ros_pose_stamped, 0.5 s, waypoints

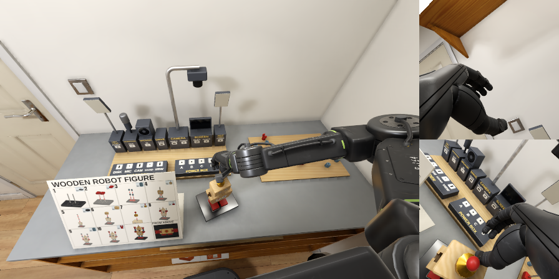R 426 -116 1086, -3 12 -99, 98 20 0, 29, tips 13 19 104, 20 60 106, 5 61 106, -8 34 56, -18 33 50. L 462 359 1430, 78 -19 -59, -62 -13 -77, 50, tips 13 -8 104, 17 -71 106, 3 -70 105, -11 -71 102, -23 -72 92. Base. Head -12 48. Camera 131 -19 1599, 65 -14 -74, -21 -98 0
right_pose: {position: {x: 0.4259, y: -0.1160, z: 1.0861}, orientation: {x: -0.633, y: -0.772, z: -0.037, w: 0.047}}
right_gripper: {position: 0.0285}
right_thumb: {thumb_x: 0.0130, thumb_y: 0.0194, thumb_z: 0.1042}
right_index: {index_x: 0.0203, index_y: 0.0604, index_z: 0.1055}
right_middle: {middle_x: 0.0052, middle_y: 0.0607, middle_z: 0.1056}
right_ring: {ring_x: -0.0081, ring_y: 0.0342, ring_z: 0.0556}
right_little: {little_x: -0.0179, little_y: 0.0327, little_z: 0.0499}
left_pose: {position: {x: 0.4615, y: 0.3593, z: 1.4302}, orientation: {x: -0.643, y: 0.619, z: -0.388, w: 0.229}}
left_gripper: {position: 0.0496}
left_thumb: {thumb_x: 0.0125, thumb_y: -0.0081, thumb_z: 0.1043}
left_index: {index_x: 0.0174, index_y: -0.0707, index_z: 0.1056}
left_middle: {middle_x: 0.0032, middle_y: -0.0698, middle_z: 0.1048}
left_ring: {ring_x: -0.0106, ring_y: -0.0707, ring_z: 0.1022}
left_little: {little_x: -0.0231, little_y: -0.0720, little_z: 0.0917}
base: {forward: 0.0000, left: 0.0000, turn_left: 0.000}
head: {pan: -0.217, tilt: 0.837}

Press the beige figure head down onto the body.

right_pose: {position: {x: 0.4225, y: -0.1150, z: 1.0832}, orientation: {x: -0.549, y: -0.834, z: -0.032, w: 0.051}}
right_gripper: {position: 0.0387}
right_thumb: {thumb_x: 0.0262, thumb_y: 0.0093, thumb_z: 0.1050}
right_index: {index_x: 0.0206, index_y: 0.0599, index_z: 0.1055}
right_middle: {middle_x: 0.0048, middle_y: 0.0602, middle_z: 0.1059}
right_ring: {ring_x: -0.0081, ring_y: 0.0342, ring_z: 0.0558}
right_little: {little_x: -0.0179, little_y: 0.0329, little_z: 0.0505}
left_pose: {position: {x: 0.4611, y: 0.3610, z: 1.4299}, orientation: {x: -0.643, y: 0.619, z: -0.388, w: 0.229}}
left_thumb: {thumb_x: 0.0125, thumb_y: -0.0082, thumb_z: 0.1042}
left_index: {index_x: 0.0179, index_y: -0.0708, index_z: 0.1056}
left_middle: {middle_x: 0.0032, middle_y: -0.0703, middle_z: 0.1053}
left_ring: {ring_x: -0.0106, ring_y: -0.0710, ring_z: 0.1022}
left_little: {little_x: -0.0232, little_y: -0.0720, little_z: 0.0918}
